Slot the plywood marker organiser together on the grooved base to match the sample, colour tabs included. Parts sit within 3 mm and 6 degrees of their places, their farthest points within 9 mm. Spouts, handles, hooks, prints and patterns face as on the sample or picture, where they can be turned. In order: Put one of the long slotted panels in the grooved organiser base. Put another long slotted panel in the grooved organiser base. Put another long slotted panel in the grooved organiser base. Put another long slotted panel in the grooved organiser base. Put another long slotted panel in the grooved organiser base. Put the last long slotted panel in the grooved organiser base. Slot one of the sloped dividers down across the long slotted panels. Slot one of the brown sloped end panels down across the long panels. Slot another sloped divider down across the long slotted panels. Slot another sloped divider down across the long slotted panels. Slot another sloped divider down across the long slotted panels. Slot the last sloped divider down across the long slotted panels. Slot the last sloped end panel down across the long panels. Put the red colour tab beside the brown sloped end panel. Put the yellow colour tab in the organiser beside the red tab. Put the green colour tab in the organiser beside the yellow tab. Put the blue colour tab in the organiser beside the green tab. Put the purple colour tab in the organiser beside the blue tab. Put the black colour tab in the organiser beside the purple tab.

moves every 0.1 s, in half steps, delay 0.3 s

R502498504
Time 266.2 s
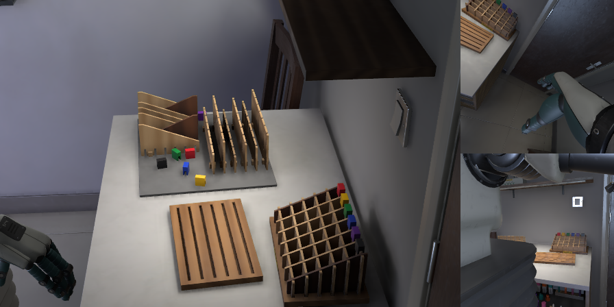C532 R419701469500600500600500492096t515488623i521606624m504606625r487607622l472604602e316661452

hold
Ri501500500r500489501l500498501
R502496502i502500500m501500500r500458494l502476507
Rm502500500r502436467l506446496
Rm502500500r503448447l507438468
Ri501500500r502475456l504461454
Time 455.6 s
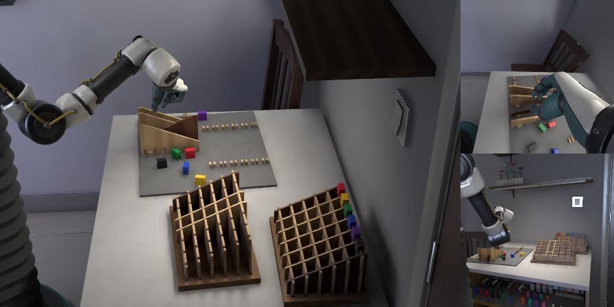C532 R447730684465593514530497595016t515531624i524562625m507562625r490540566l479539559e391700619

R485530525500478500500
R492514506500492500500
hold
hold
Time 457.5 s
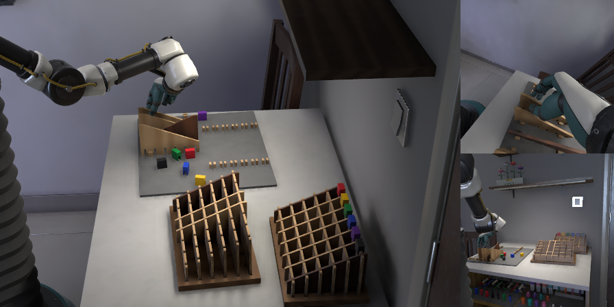C532 R441744697461592501492495600016t515531624i524562625m507562625r490540566l479539559e395691637

R496500500
R498500500i500495500m500495500
Rt500504500i500494500m500495500
R498498500t500504500i500495500m500495500
Rt500504500i500494500m500495500
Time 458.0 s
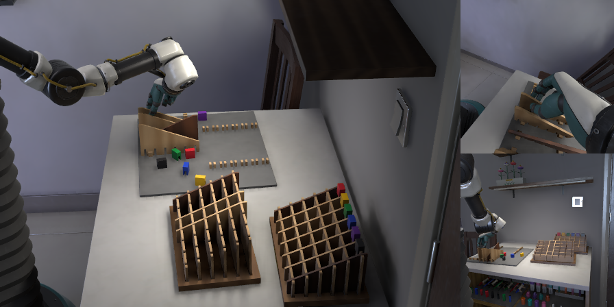C532 R441744697461592501492495600008t515535624i524558626m507558625r490540566l479539559e395691637

R496500500t500501500i500498500m499500500
Rt500507497i499496498m499498498r500500499
Rt501514495i498493497m499495497r500500497l500500498
R496494500t502518493i497491496m500492496l501500497
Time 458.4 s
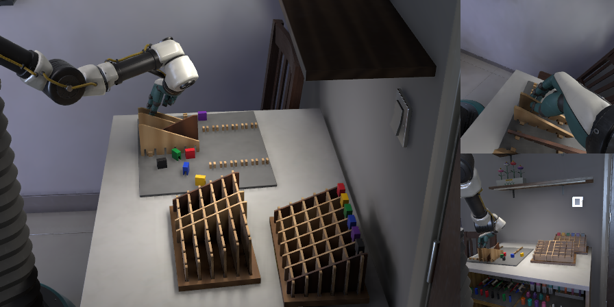C532 R441744697461592501492495600002t515537625i525553626m507554626r490540566l479539559e395691637

R498482500m500493497r500500497
R498466500m500493497r500500497l501501497
R498444500i498491496
R496424500r500500497l500500498
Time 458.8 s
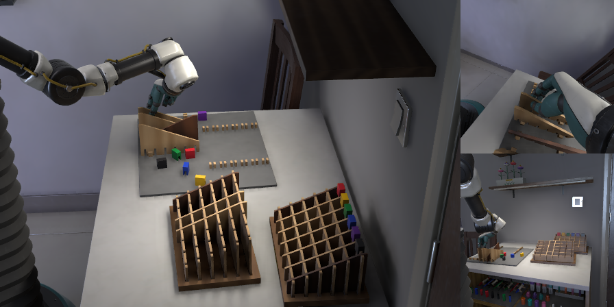C532 R441744697461592501492495600000t515539624i524553626m506554625r491540563l479539557e395691637

R496404500r500500497l500500498
R496398498
R498408498r499501497l500501498
R498428500
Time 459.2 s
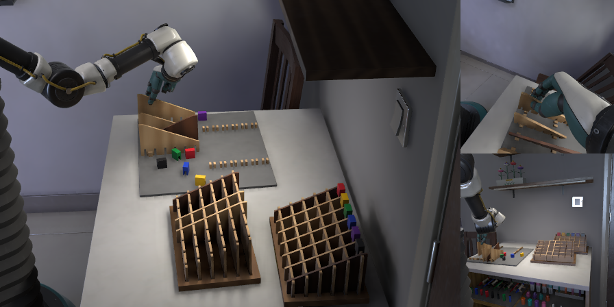C532 R441729697461592501492495600000t515539624i524553625m507554625r491540560l479540554e395692635

R498460500
R496482500r500501499l500501499
R496496500
hold
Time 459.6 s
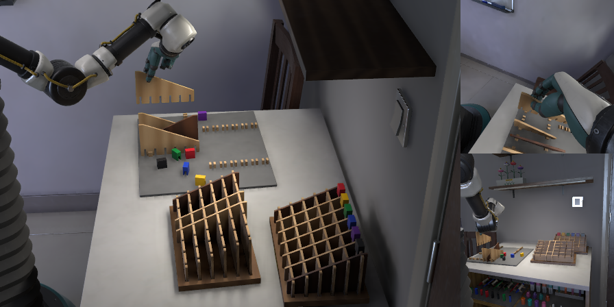C532 R441715697461592501492495600000t515539624i524553625m507554625r490541557l479541552e397690635

Rm499492496r500502499
hold
R502494490500508500500
R511488468500522500500
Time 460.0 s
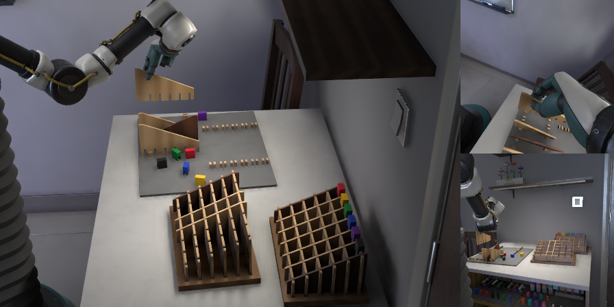C532 R441715697461592501492495600000t515539624i524553625m507554625r490542557l478541551e397690635

R523486439500540498500
R536488412500556498500
R540494400500566500500
R540494398502568500500
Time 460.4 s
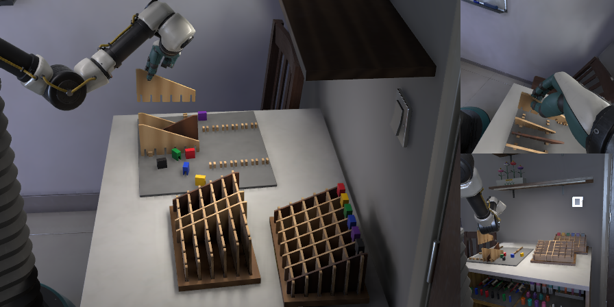C532 R444713690462592507507495600000t515539624i524553625m506554625r490543556l478541551e396694626

R538494400500568500500
R538494400500568500500
R538494404500568500500
R538494402498568500500
